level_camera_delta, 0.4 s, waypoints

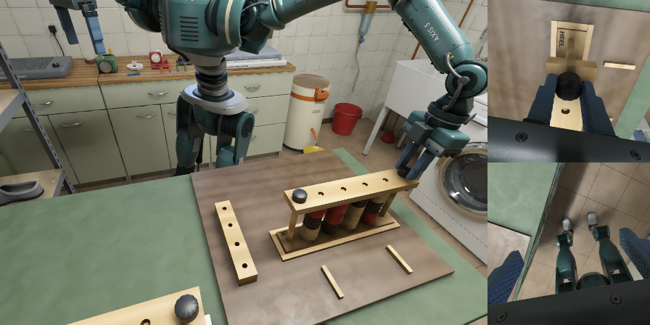R -360 161 636, 0 100 0, -80 0 60, 110. L 389 356 452, -14 99 -2, 19 0 -98, 28. Base. Camera 544, 3 61 79, 100 -4 0

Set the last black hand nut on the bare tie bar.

R500500500 L500502499500556500472
